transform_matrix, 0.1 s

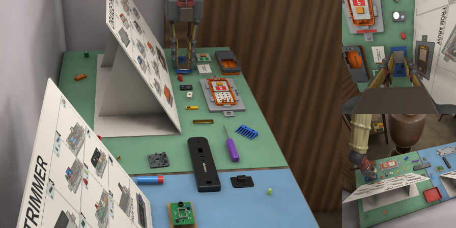R 399 -557 831, -1 1 -100, 97 -23 -1, 25. Base. Camera 839 571 1418, -29 -80 -53, -94 33 2
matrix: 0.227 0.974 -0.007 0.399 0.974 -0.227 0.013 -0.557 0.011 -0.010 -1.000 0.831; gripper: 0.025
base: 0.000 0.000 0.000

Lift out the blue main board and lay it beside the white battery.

matrix: 0.227 0.974 -0.002 0.399 0.974 -0.227 0.005 -0.556 0.004 -0.003 -1.000 0.825; gripper: 0.015
